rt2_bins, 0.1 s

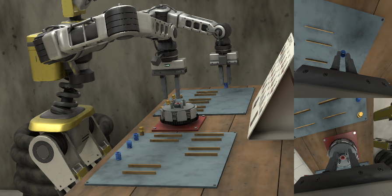R 372 -30 109, 0 0 -100, -100 -1 0, 32. L 487 403 59, 0 0 -100, 100 1 0, 16. Base. Camera 801 -1585 471, -31 93 -22, 95 29 -10

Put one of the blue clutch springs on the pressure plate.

0 124 110 126 128 128 128 181 124 110 131 128 128 128 230 128 128 128
